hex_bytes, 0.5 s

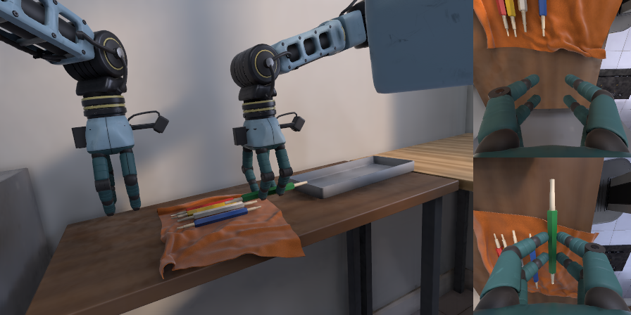R 42 156 487, 1 100 0, 39 -1 -92, 9, tips 19 -12 131, 19 14 131, -19 14 131, -19 -12 131. L -200 126 417, 0 100 0, 38 0 -93, 37, tips 19 27 131, 19 -27 131, -19 -27 131, -19 26 131. Base. Camera 216, -2 18 98, 99 11 0

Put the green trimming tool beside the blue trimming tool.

53378B8147F87F081DFFF8008008008008008008008008008008008007FB804800800800800AAD800800800800800800800800800800800800800800800
